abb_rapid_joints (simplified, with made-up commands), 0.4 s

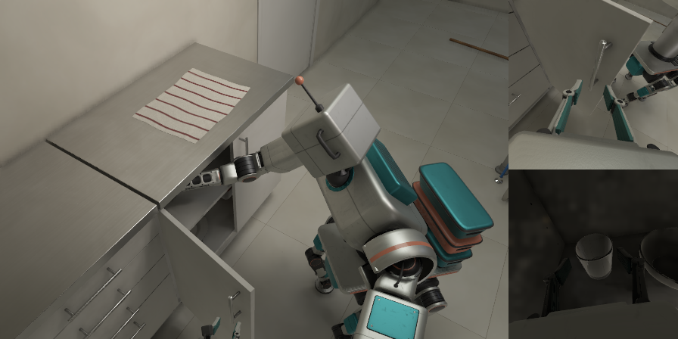R joints 95 15 -20 45 -14 -57 -101, 999 -518 73, 69 -58 -44, -64 -77 1, 102. L joints 131 53 -91 78 -70 105 -128, 665 255 217, -35 -74 -58, -91 42 0, 50. Torso joints 25. Camera 689 759 1375, -14 -69 -71, -98 21 0
T_ROB_R: MoveAbsJ [95.2,14.7,-19.7,45.0,-14.4,-57.4,-100.9], v10, fine, tool0;
T_ROB_R: g_MoveTo 102.0;
T_ROB_L: MoveAbsJ [131.1,53.1,-90.9,77.7,-70.3,105.3,-128.1], v10, fine, tool0;
T_ROB_L: g_MoveTo 49.8;
Set_torso [25.3];

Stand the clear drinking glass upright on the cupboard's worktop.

T_ROB_R: MoveAbsJ [104.8,13.5,-24.1,23.6,-19.9,-44.2,-97.3], v300, fine, tool0;
T_ROB_L: MoveAbsJ [131.1,53.0,-90.9,77.6,-70.3,105.3,-128.1], v10, fine, tool0;
